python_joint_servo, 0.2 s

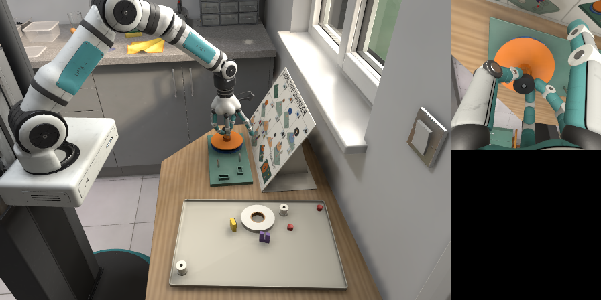R joints -41 42 91 -1 46 162, 513 384 99, 2 1 -100, -52 -85 -2, 25, tips 0 -22 145, 90 -29 145, 14 12 146, -5 20 146, -89 -29 145. Torso joints 651. Base. Camera 590 -693 820, -6 79 -60, 100 6 -2
arm.servo_j([-0.707, 0.725, 1.589, -0.013, 0.805, 2.835])
arm.gripper.move(0.025)
arm.move_thumb(0.000, -0.022, 0.145)
arm.move_index(0.090, -0.029, 0.145)
arm.move_middle(0.014, 0.012, 0.146)
arm.move_ring(-0.005, 0.020, 0.146)
arm.move_little(-0.089, -0.029, 0.145)
torso.move(0.651)
base.move(0.000, 0.000, 0.000)

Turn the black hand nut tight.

arm.servo_j([-0.711, 0.725, 1.586, -0.011, 0.796, 2.856])
arm.gripper.move(0.010)
arm.move_thumb(0.000, 0.001, 0.130)
arm.move_middle(-0.008, -0.005, 0.129)
arm.move_ring(0.001, -0.010, 0.128)
